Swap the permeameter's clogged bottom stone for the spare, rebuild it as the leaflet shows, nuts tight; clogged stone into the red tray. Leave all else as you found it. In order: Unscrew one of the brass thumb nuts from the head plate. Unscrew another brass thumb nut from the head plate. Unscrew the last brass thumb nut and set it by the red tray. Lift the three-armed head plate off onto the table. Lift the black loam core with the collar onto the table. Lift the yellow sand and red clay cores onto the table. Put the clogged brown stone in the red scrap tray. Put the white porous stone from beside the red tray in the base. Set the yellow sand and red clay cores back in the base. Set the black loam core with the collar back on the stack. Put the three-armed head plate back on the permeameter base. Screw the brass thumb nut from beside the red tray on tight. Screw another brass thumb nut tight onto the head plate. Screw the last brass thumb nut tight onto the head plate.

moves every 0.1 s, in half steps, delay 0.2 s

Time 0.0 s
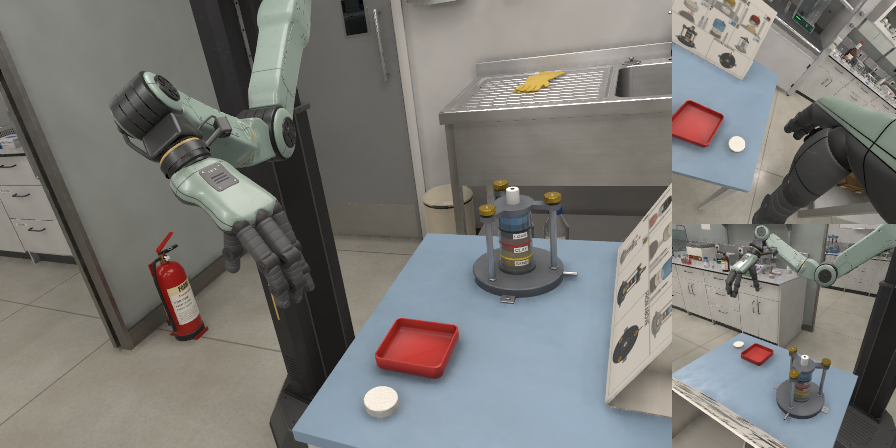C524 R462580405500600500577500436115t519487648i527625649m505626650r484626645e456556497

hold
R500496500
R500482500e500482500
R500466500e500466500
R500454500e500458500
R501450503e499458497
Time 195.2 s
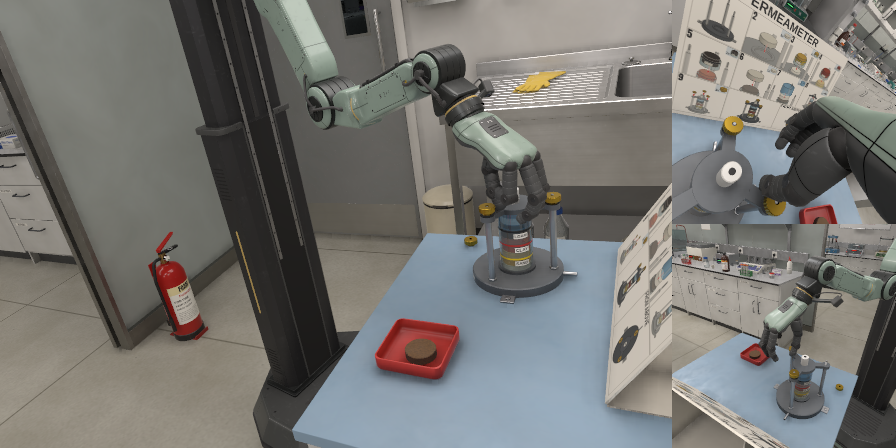C524 R556596455500600501555501417038t530528648i531586650m508585649r487548580e487557546

R461502520t490496501
R481504535t492491502
R501502543t496488502
R522502538t500488502
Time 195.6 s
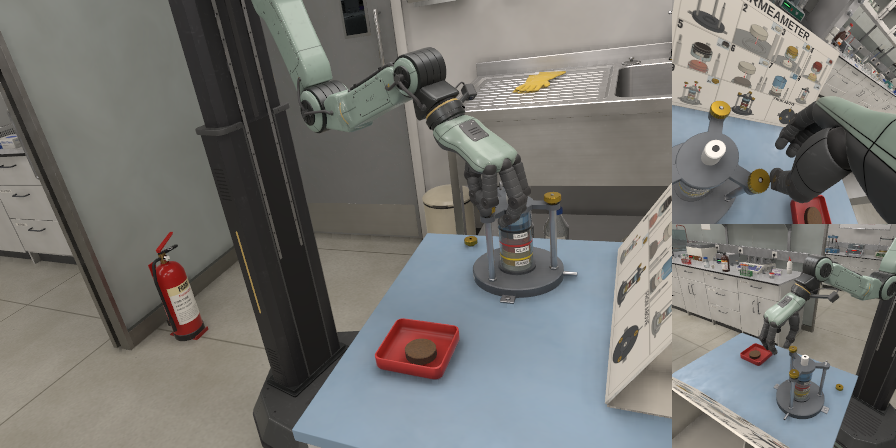C524 R549595457500600500555500416031t516535647i531586650m508585649r487548580e483560550

R538502525t505490502
R544502501t508496501
R540500478t509502500
R524500464t507508500
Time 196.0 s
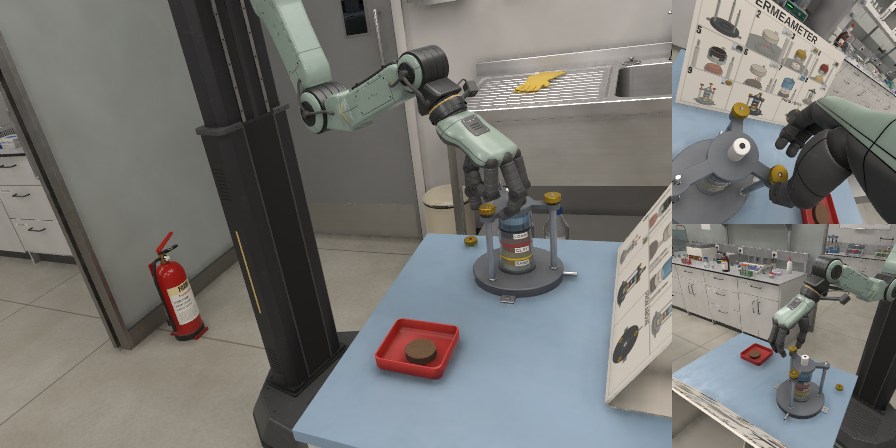C524 R555596462499600500555501417051t517515650i531586650m508585649r487548580e484560551

R501498456t503512499
R480498461t498514499
R462498475t493512498
R453498493t490509499
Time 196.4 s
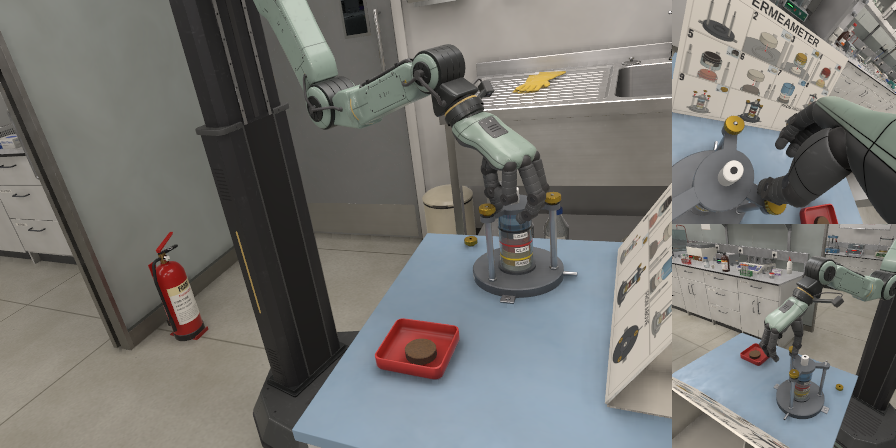C524 R557596456500600501555501416044t532523649i531586650m508585649r487548580e487557546

R458502516t488500500
R477504534t490493501
R500502545t493489502
R523502541t498487502
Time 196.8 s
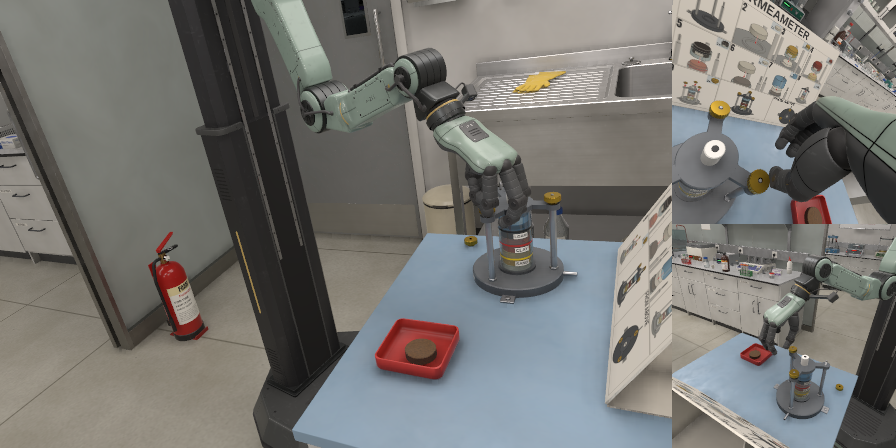C524 R548596457500600500555500416028t517538646i531586650m508585649r487548580e483560550

R540502523t504489502
R546502502t509495501
R542500479t510502501
R525500460t509508500
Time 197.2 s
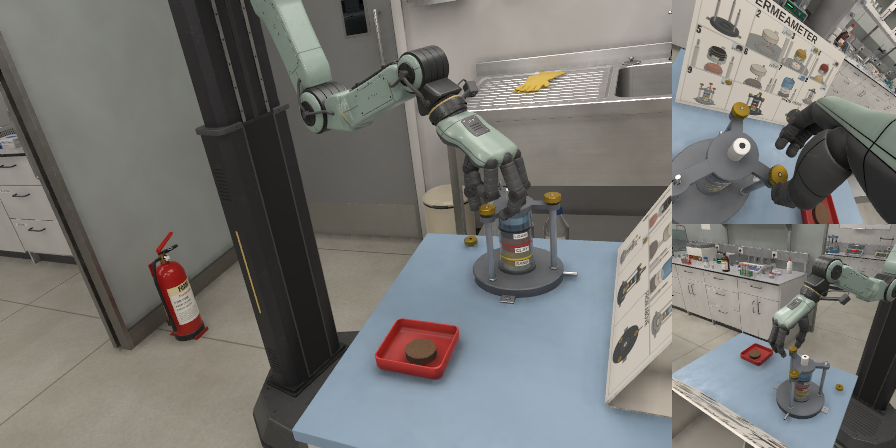C524 R554596462500600500555500417050t513516649i531586650m508585649r487548580e484560551

R503498450t504513500
R478500456t499514499
R455500471t493512499
R445498493t490505499
